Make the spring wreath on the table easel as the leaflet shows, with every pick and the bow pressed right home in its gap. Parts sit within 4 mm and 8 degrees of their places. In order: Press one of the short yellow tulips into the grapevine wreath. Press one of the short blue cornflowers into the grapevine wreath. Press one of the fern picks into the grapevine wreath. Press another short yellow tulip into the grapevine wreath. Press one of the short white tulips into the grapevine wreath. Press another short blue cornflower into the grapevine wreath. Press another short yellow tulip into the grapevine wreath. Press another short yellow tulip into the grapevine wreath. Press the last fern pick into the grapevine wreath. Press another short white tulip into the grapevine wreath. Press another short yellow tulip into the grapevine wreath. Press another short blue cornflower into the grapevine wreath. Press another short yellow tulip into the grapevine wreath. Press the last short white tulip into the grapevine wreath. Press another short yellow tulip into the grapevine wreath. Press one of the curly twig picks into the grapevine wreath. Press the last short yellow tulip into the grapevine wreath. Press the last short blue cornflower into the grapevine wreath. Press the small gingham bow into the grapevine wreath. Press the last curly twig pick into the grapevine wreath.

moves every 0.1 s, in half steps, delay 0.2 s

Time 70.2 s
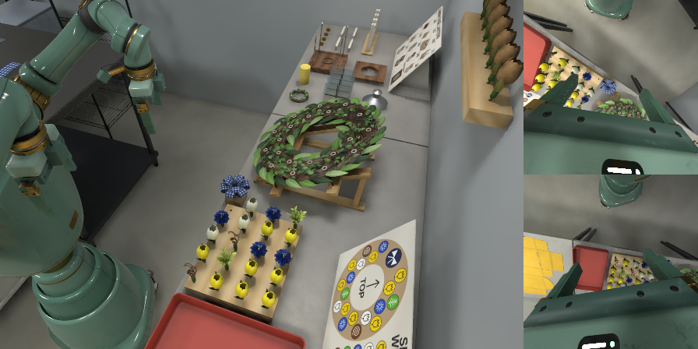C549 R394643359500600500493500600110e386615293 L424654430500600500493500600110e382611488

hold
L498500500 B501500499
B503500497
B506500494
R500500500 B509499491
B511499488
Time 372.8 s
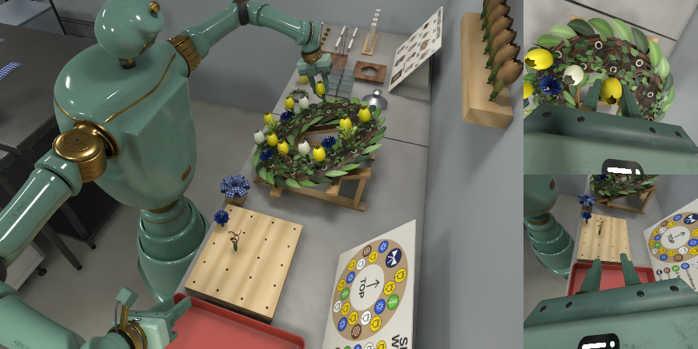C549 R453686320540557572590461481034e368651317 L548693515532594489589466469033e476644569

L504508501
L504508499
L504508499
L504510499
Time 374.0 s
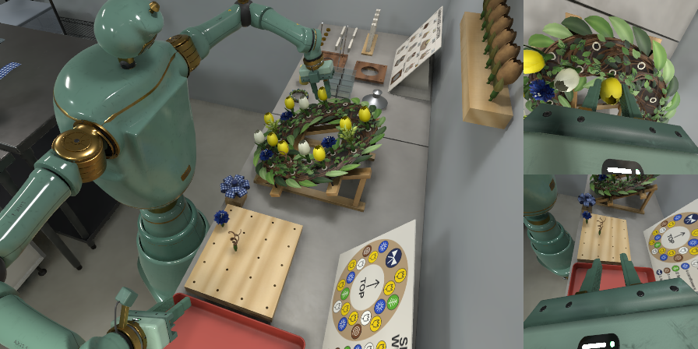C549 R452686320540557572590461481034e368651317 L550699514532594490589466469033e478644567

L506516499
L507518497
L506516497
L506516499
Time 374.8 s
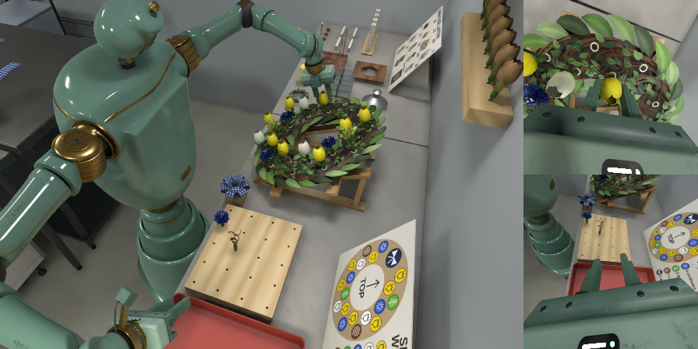C549 R452686320540557572590461481034e368651317 L552703513532594490589466469033e480645566

L504506499
L502502500498500500514
L500502500
L500500500
hold
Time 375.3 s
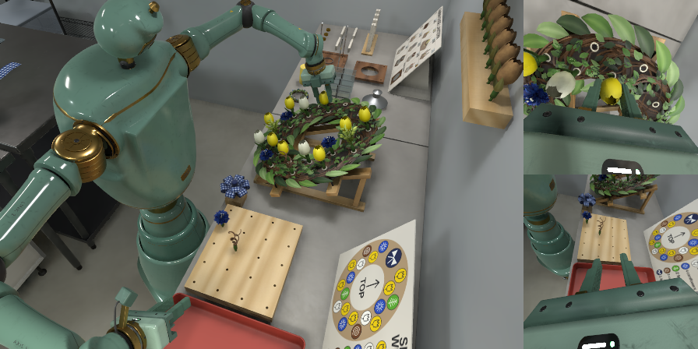C549 R452686320540557572590461481034e368651317 L552703513532594490589467469045e480645566

hold
hold
hold
L496492503
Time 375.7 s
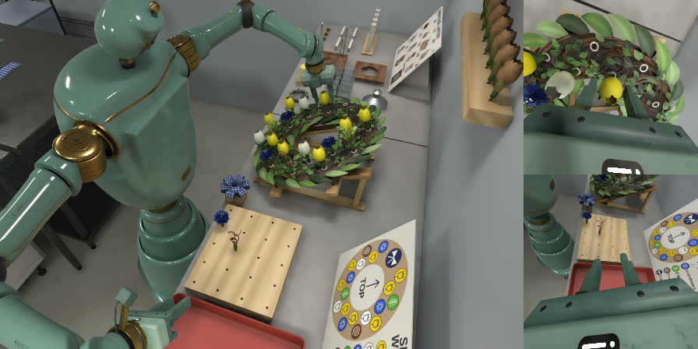C549 R453686320540557572590461481034e368651317 L552703513532594489589466469047e480645566

L493486503
L489474504
L485466505
L479454508
L471444506
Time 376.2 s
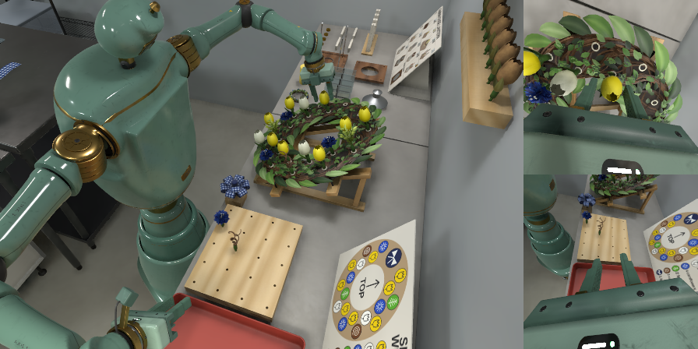C549 R453686320540557572590461481034e368651317 L551700514532594489589466469047e478645567

L455442488
L442448466
L436466445502500502500e501482496
L438486431503500504500
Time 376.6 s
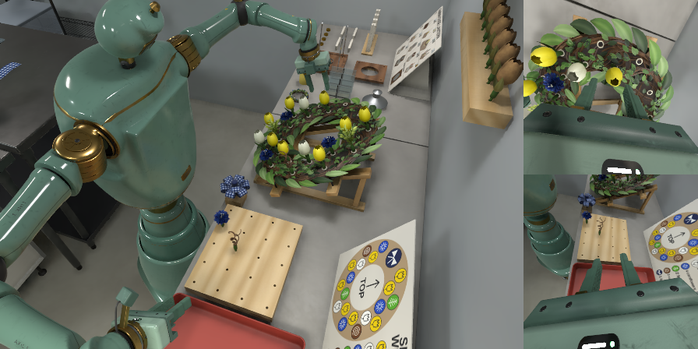C549 R453686320540557572590461481034e368651317 L545689514532594489589466470047e475644570

L440502422
L439510418501500506513
L441514418502502508500
L442516420502502508500e542466453
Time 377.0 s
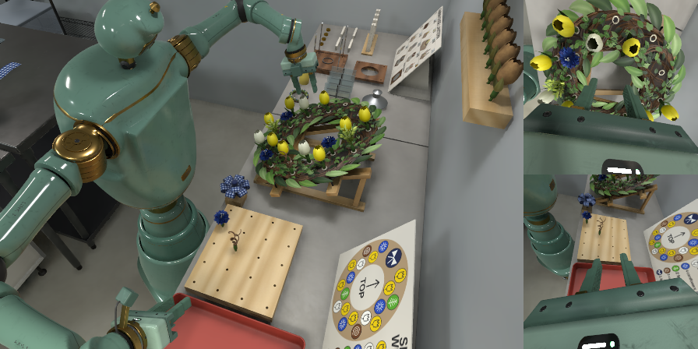C549 R453686320540557572590461481034e368651317 L532685501531594490589467469047e477640568

L440516422502500508500
L438512422502500510500
L438512422502500510500
L440512422502500510500
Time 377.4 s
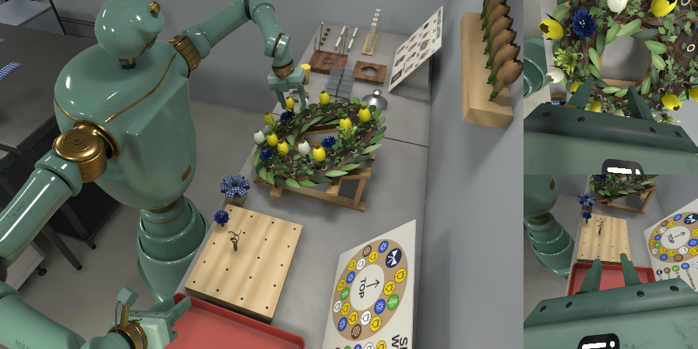C549 R453686320540557572590461481034e368651317 L520688484527596492591472469060e485634558

L440514422502502510500
L438512422502502510500
L438512420500500510500
L442514422500500510500e526474405
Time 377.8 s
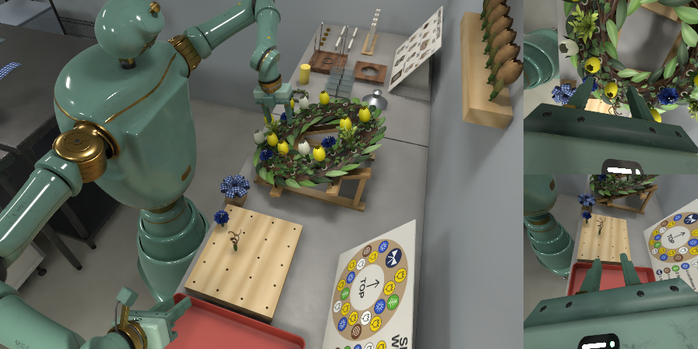C549 R453686320540557572590461481034e368651317 L507691468521598494592479468060e494627543

L444516421502500512500
L444516421502502512500
L444518421502502510500
L444522423500500508500
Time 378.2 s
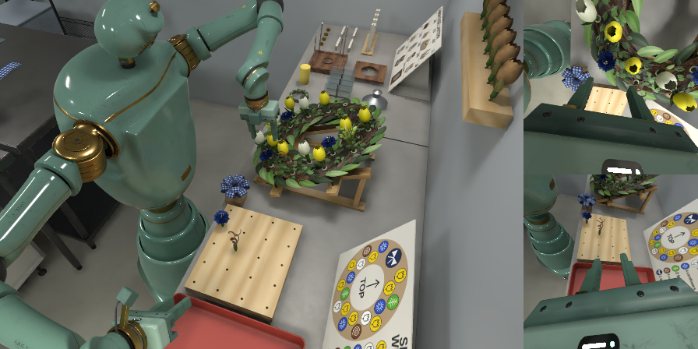C549 R453686320540557572590461481034e368650317 L495694452514599496594486468060e500621523

L443524426500500508500
L442528424500500510500
L445532425502500508500
L445536425502500508500
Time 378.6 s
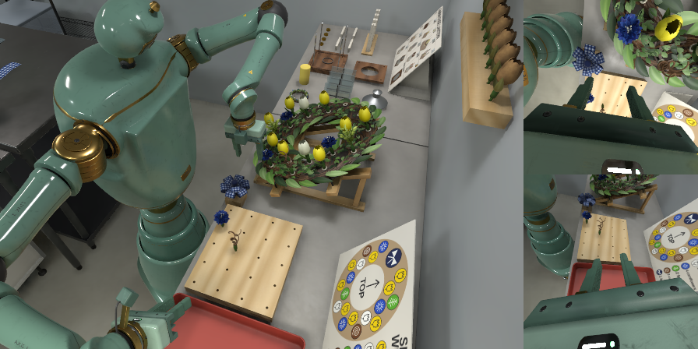C549 R453686320540557572590461481034e368650317 L483699436507600498594492467060e502621502

L447538427
L450544430499502504500
L455550437499502504500
L461556445499500504500
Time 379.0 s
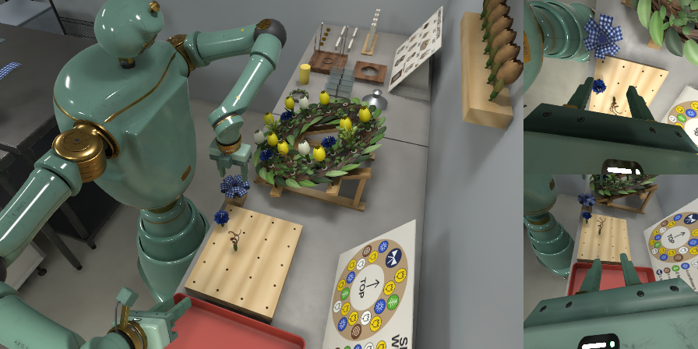C549 R453686320540557572590461481034e368650317 L472706421502600500595498467060e500626482

L471562457
L480564469
L491560483
L497554493
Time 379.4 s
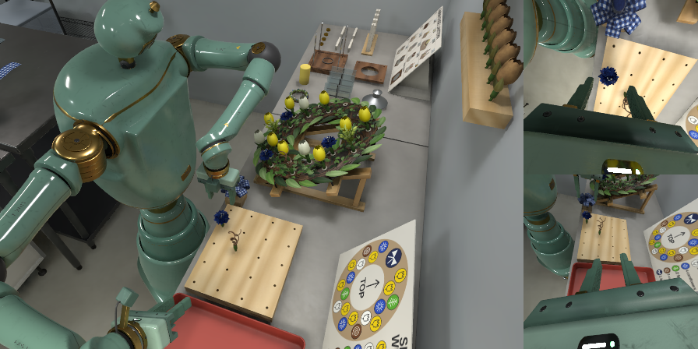C549 R453686320540557572590461481034e368650317 L463718409499600500594501467060e496635467

L500550498
L498544500
L498538502
L500534502
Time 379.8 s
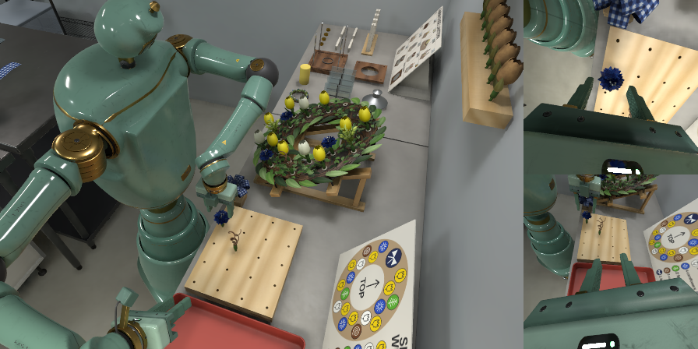C549 R453686320540557572590461481034e368650317 L462730407499600500594501467060e495643463

L500528500
L500518500
hold
L500502500
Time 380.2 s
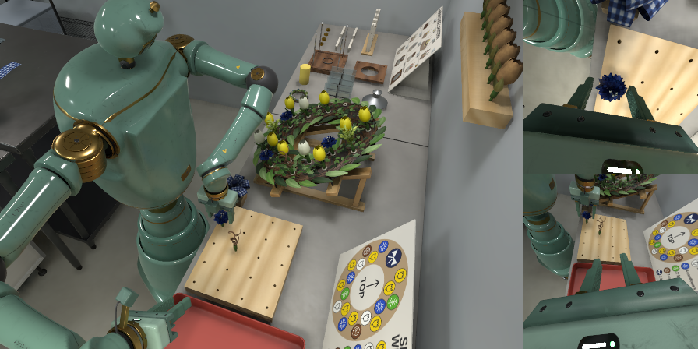C549 R453686320540557572590461481034e368650317 L462737407500600500594500467060e495649462

L500500500
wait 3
L500498502
hold
L500500502
hold
hold
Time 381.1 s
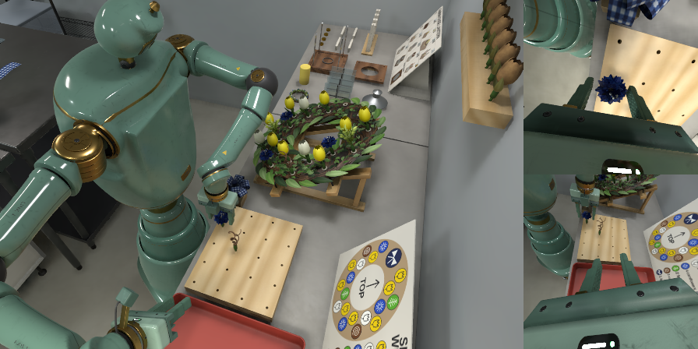C549 R453686320540557572590461481034e368650317 L462738407500600499594500467060e495649462

hold
L502498500500500500497
hold
L502498500500500500497
hold
L500500500500500500497
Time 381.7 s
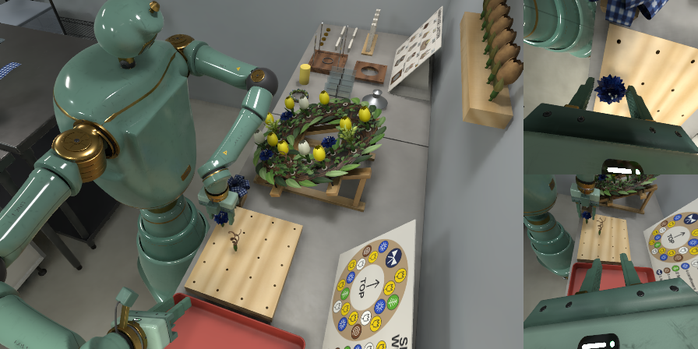C549 R453686320540557572590461481034e368650317 L462738407500600499594500467057e495650463

hold
L500500500500500500497
hold
L498500500500500500497
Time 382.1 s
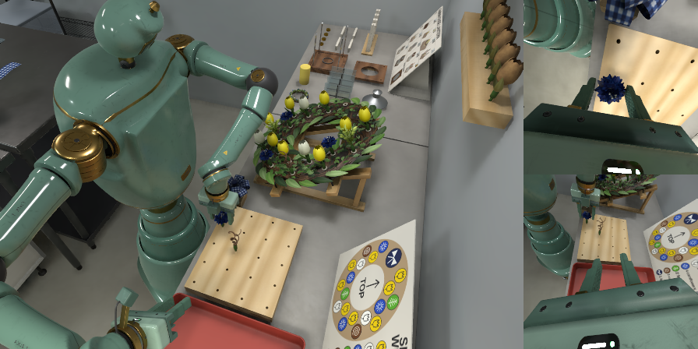C549 R453686320540557572590461481034e368650317 L462738407499600500594500467052e495650463

hold
L498498500500500500497
L500492500
L500482502500500500497
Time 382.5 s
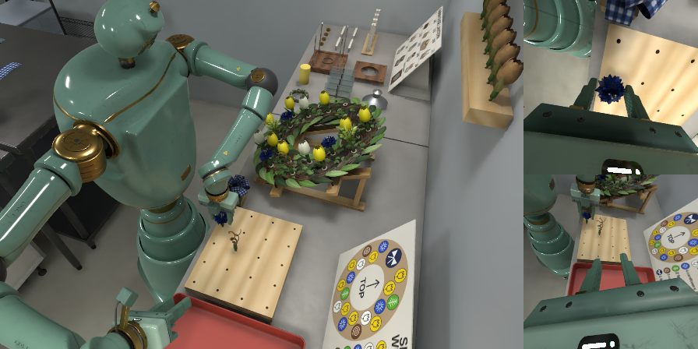C549 R453686320540557572590461481034e368650317 L462738407499600500594500467049e495650462

L500472502
L500464500500500500497
L498458500
L496454503500500500497
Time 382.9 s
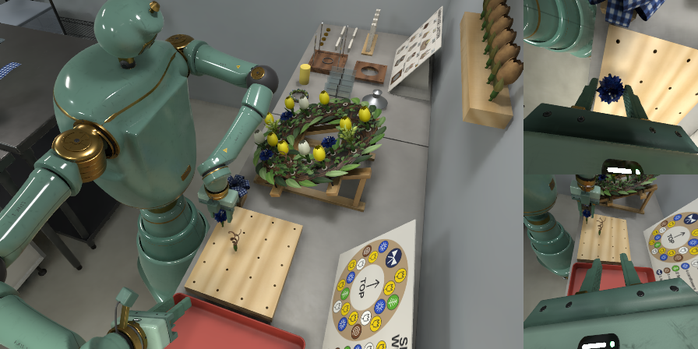C549 R453686320540557572590461481034e368650317 L462735407499600500594500467045e495647463

L498444500
L500432500
L503418504500500500497
L506410509
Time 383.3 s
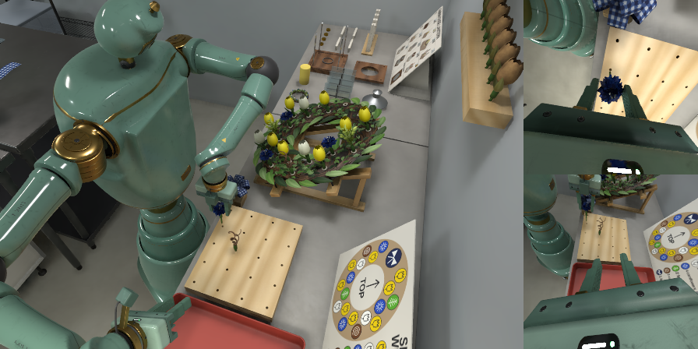C549 R453686320540557572590461481034e368650317 L462725407500600499594500467043e495640464

L512408518
L518412527500500500497
L528420537500502498500
L537426546
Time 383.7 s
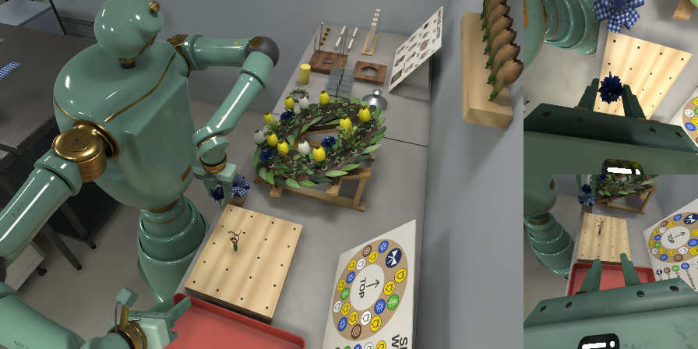C549 R453686320540557572590461481034e368650317 L463707409500600499594500467040e495628470

L545436552501502496497
L548446558501502496500
L549454564501504494500
L552458569499504494497
